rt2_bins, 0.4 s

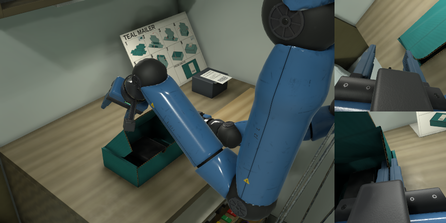R 540 -75 114, 98 -6 -21, -7 -100 -5, 6. L 546 162 271, 70 -15 -70, -64 -57 -51, 57. Base. Camera -90 706 774, 55 -65 -53, -77 -64 -1

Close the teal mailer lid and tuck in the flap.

0 128 128 128 128 128 128 255 134 83 126 169 150 93 100 128 128 128
